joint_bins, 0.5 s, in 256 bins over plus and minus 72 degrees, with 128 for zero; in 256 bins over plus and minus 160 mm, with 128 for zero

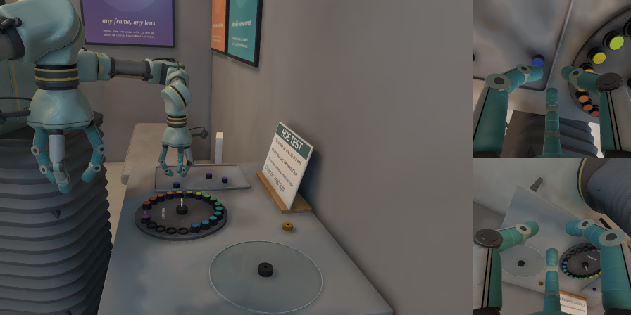R joints 96 67 -73 127 -125 135 85, 360 -321 254, 0 0 -100, -30 95 0, 39, tips 0 -28 147, 24 14 147, -24 14 147. L joints 83 45 -96 121 -131 100 18, 412 192 71, 0 0 -100, 88 -48 0, 27, tips 0 21 146, 19 -11 147, -19 -11 146. Torso joints 256. Base. Camera 676 -838 491, -7 94 -33, 99 9 5

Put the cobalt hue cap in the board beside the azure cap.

128 128 128 128 128 128 128 71 128 128 128 128 128 128 128 128 128 124 132 126 128 125 123 125 49 128 128 128 128 128 128 128 128 128 128 128 128 128
